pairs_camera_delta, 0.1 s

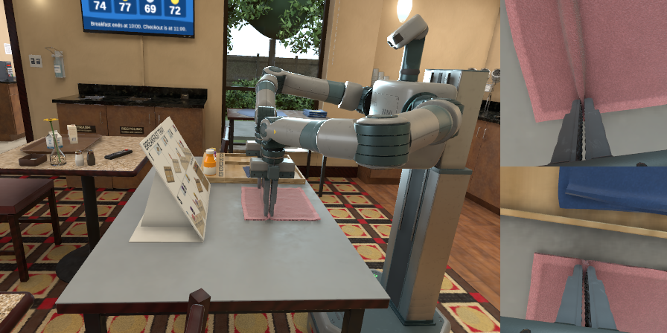R 42 70 1211, -5 95 30, 100 3 8, 5. L 57 140 988, -5 95 30, 100 3 8, 5. Base. Camera 448, 5 -95 -30

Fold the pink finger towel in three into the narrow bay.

R: position x=+3 y=-45 z=-14 rotation rx=+0.0 ry=-0.1 rz=+0.0 grip=-5 | L: position x=+3 y=-44 z=-14 rotation rx=-0.1 ry=+0.0 rz=+0.0 grip=-5 | base forward=+0 left=+0 turn_left=+0.0
